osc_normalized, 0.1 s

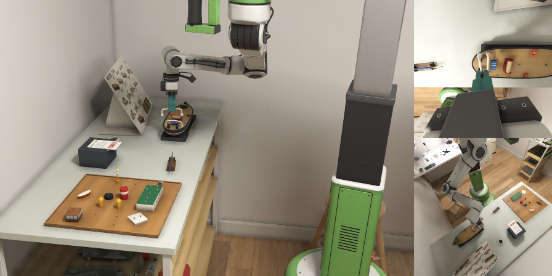R 707 -195 991, 0 0 -100, 43 -90 0, 4. Base. Camera -148 1606 1692, 33 -86 -39, -93 -37 2

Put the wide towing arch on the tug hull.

[0.011, -0.087, -0.013, 0.000, 0.001, -0.086, 0.91, 0.000, 0.000, 0.000]
